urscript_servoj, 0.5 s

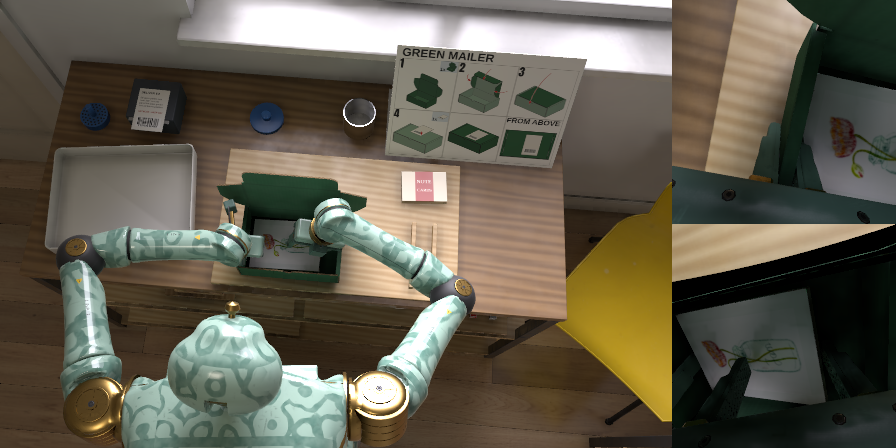R joints 70 38 -63 110 105 -104 102, 492 -107 46, 3 31 -95, -9 -95 -31, 72. L joints 94 22 -97 109 90 -98 115, 500 42 32, 29 -2 -96, -10 -100 -1, 10. Torso joints 211. Base. Camera 48 -162 1516, 32 -1 -95, -1 -100 0
servoj([1.2203, 0.6554, -1.0946, 1.9174, 1.8325, -1.8133, 1.7720]) # right
rq_move(88) # right
servoj([1.6342, 0.3823, -1.6861, 1.9030, 1.5719, -1.7167, 2.0079]) # left
rq_move(233) # left
set_torso([0.211])
set_base([0.000, 0.000, 0.0000])

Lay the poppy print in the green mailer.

servoj([1.2851, 0.6620, -1.1161, 1.9276, 1.9024, -1.8671, 1.8249]) # right
rq_move(89) # right
servoj([1.6338, 0.3816, -1.6863, 1.9014, 1.5723, -1.7168, 2.0066]) # left
rq_move(234) # left
set_base([0.000, 0.000, -0.0001])
